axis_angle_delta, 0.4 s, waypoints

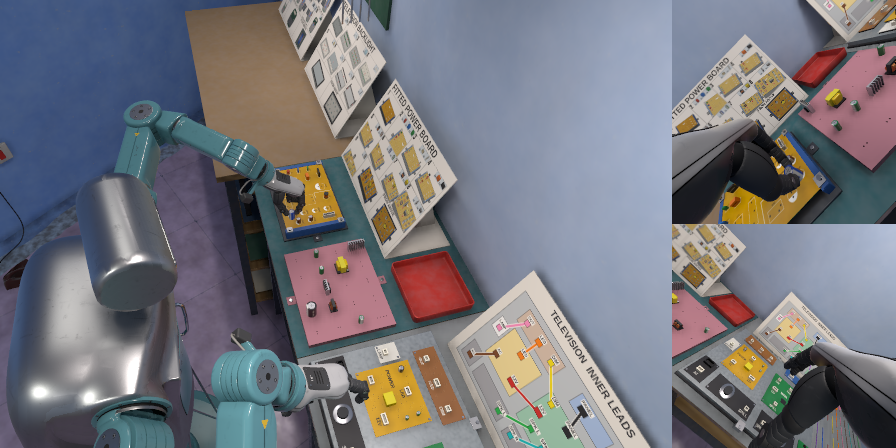R 403 -252 1120, 0 0 -100, 100 0 0, 96, tips 15 -12 123, 21 106 124, 4 106 125. L 475 322 938, 3 -1 -100, -100 9 -3, 3, tips 15 -34 124, 16 -59 125, 6 -44 63. Base. Camera 318 -536 1916, 20 61 -76, 96 -28 3

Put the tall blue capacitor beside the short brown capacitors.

right position: 0.0 0.0 0.0; rotation: -0.77 0.26 -0.59 0.1
left position: 0.6 3.5 -1.8; rotation: -0.01 -0.04 -1.00 21.8; gripper: 0.0; thumb: 0.2 -1.5 -0.5; index: 0.2 1.4 -0.5; middle: 0.0 0.0 0.0
base: 0.0 0.0 0.0
